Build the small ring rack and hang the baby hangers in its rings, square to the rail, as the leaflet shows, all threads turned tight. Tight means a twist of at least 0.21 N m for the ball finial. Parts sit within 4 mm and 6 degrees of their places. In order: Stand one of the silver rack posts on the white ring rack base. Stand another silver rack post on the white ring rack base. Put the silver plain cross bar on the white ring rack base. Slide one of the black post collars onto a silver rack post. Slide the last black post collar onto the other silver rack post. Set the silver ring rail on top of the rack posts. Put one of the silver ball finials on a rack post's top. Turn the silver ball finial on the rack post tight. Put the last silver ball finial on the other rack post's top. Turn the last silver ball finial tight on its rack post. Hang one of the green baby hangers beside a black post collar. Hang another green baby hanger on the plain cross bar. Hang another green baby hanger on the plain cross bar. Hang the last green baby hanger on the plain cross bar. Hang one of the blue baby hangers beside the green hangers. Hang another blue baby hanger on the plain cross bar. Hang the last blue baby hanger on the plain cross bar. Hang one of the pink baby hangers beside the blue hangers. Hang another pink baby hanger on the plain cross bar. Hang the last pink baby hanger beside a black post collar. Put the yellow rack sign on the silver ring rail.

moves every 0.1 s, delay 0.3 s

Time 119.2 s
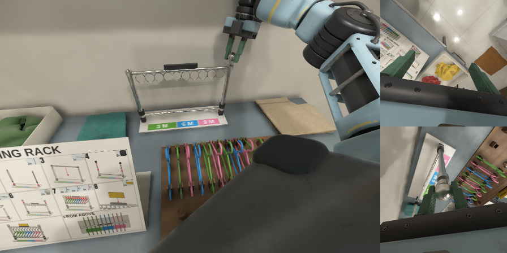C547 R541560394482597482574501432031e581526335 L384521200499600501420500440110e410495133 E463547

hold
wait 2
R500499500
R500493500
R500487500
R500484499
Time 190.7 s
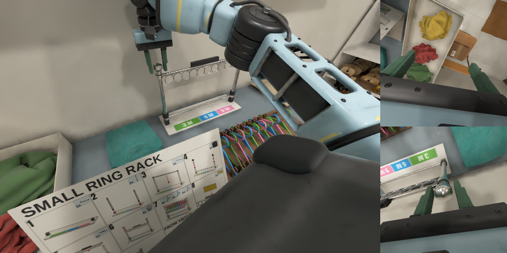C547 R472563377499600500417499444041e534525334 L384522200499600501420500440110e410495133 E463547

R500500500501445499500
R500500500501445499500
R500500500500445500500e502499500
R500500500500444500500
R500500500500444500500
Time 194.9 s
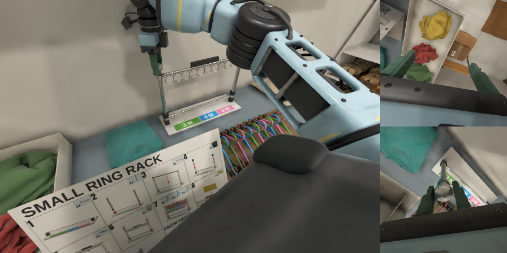C547 R472563377499600499521502598041e534523333 L384522200499600501420500440110e410495133 E463547

R500500501500477500500
R500500500500456500500
R500500500500446500500
R501500500501445500500
R500500500500445500500e501499499
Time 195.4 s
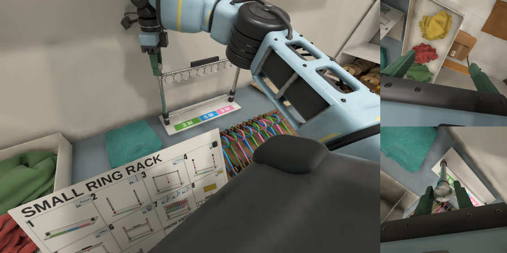C547 R472563377498600498489501599041e534524333 L384522200499600501420500440110e410495133 E463547

R500500500500445500500
R500500500500445500500
R500501500500445499500
R500500501501444500500e498499501
R500500500500444500500
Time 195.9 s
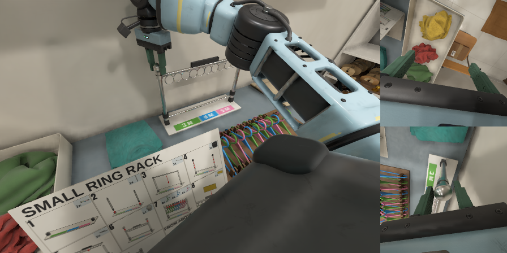C547 R472564377499600499409499542041e534525334 L384522200499600501420500440110e410495133 E463547

R501499500500445500500
R500499500500445500500
R500501500500444499500e500500499
R500501500501445499500
R499500500501445500500
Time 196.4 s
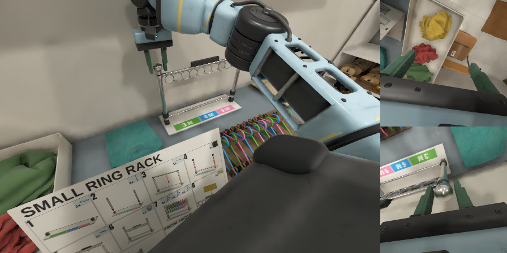C547 R472563377499600499417498444041e534525334 L384521200499600501420500440110e410495133 E463547

R500500500500445500500
R500500500500444500500e501497500
R500500500500444499500
R500500500500445499500
R500500500500445500500
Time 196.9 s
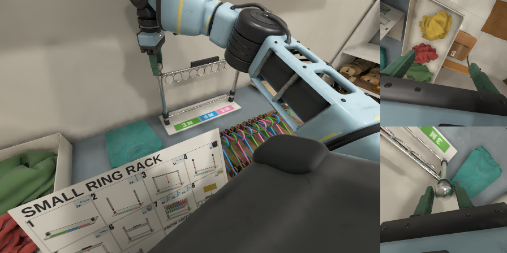C547 R472563377498600499507500400041e534525334 L384522200499600501420500440110e410495132 E463547

R500500500500445500500
R500500500501448500500
R500500500501468500500
R500500500500488500500
hold
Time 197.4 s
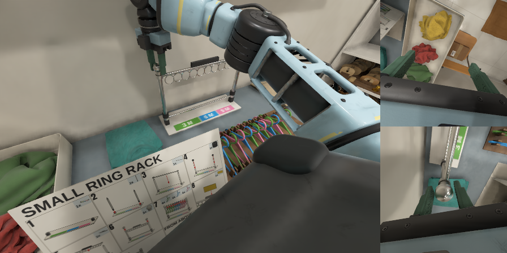C547 R472563377498600500588501453041e534526334 L384522200499600501420500440110e410495132 E463547

R500500500500500500488
Re502495499
hold
hold
hold
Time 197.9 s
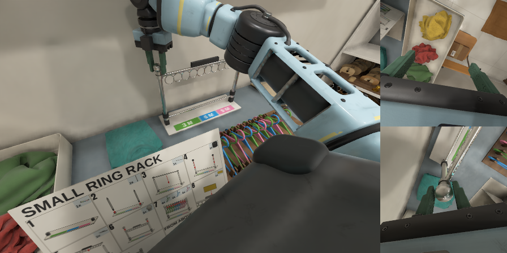C547 R472563377498600500593501462032e535525334 L384522200499600501420500440110e410495133 E463547

hold
R500500500500523500500
R500500500500546501500
R500500500500555501500
R500500500499555501500
R499500500499556501500e500497499
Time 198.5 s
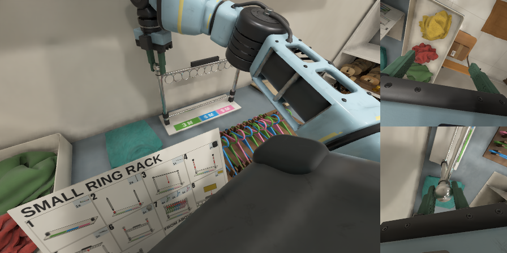C547 R472563377498600500568501427032e535525334 L384521200499600501420500440110e410495133 E463547

R500500500500556500500
R500500500500555500500
R500500500499556501500
R500500500499556501500e499498500
R500500500500555501500
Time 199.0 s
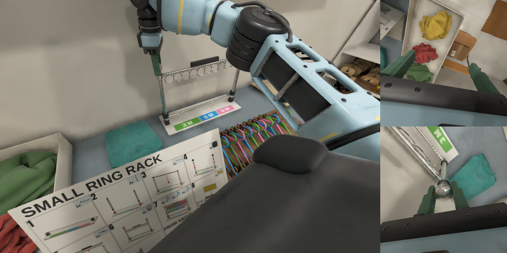C547 R472563377499600500482500402032e535525334 L384522200499600501420500440110e410495133 E463547

R500500500500555501500
R500500500499556501500
R500500500499556501500e499498500
R500500500500555501500
R500500500500555501500
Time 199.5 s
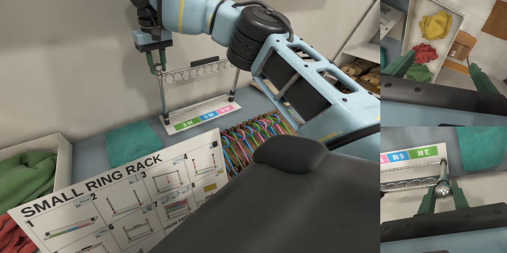C547 R472563377498600500406498465032e535525334 L384521200499600501420500440110e410495133 E463547

R500500501499556501500e499497499
R499500501500556501500
R500500500500555501500
R500500500500555501500
R500500500500555501500e499498501
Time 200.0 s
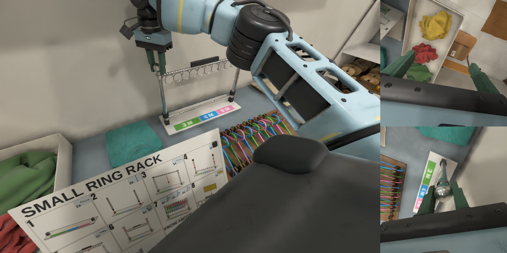C547 R472564377499600500429499571032e535524334 L384522200499600501420500440110e410495133 E463547

R500500500500555500500
R500500500500552501509
R500500500500533501500
R500500500500512500500
hold
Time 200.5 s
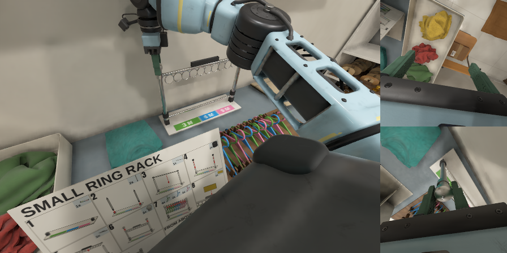C547 R472563377498600500512501599038e535524334 L384522200499600501420500440110e410495133 E463547

R500500500500496500500
R500500500500476500500e500498500
R500500500500456499500
R500500500501447499500
R500501500500445500500
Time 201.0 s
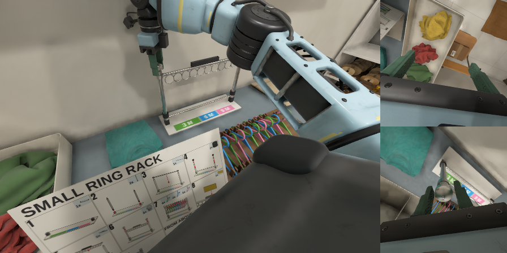C547 R472564377498600500509501600041e535524334 L384522200499600501420500440110e410495133 E463547

R500500500500444500500e501499500
R500500500500445500500
R500499500501445499500
R500500500501445499500
R500500500500445499500e500499499
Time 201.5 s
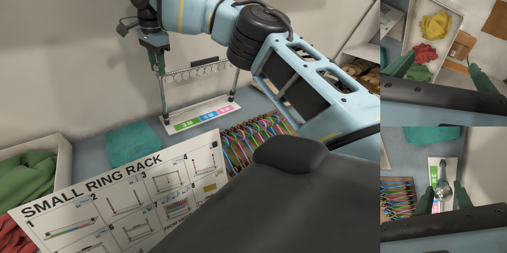C547 R472563377498600500420499560041e535524334 L384522200499600501420500440110e410495133 E463547

R500500500500445499500
R500500500500444500500
R500501500500444500500
R500500501500445499500
R500500500501445499500e499499500
